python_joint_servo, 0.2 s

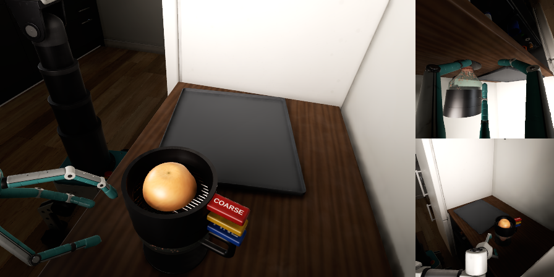R joints -20 26 58 88 -99 88 42, 353 -549 58, 66 38 -64, -15 91 38, 74, tips 0 -44 200, 38 22 200, -37 22 199. Torso joints 425. Base. Camera 541 -793 440, -2 77 -63, 100 7 5
arm.servo_j([-0.352, 0.462, 1.014, 1.539, -1.732, 1.541, 0.727])
arm.gripper.move(0.074)
arm.move_thumb(0.000, -0.044, 0.200)
arm.move_index(0.038, 0.022, 0.200)
arm.move_middle(-0.037, 0.022, 0.199)
torso.move(0.425)
base.move(0.000, 0.000, 0.000)

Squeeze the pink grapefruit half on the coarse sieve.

arm.servo_j([-0.401, 0.513, 1.073, 1.648, -1.694, 1.608, 0.814])
arm.gripper.move(0.075)
arm.move_middle(-0.038, 0.022, 0.199)
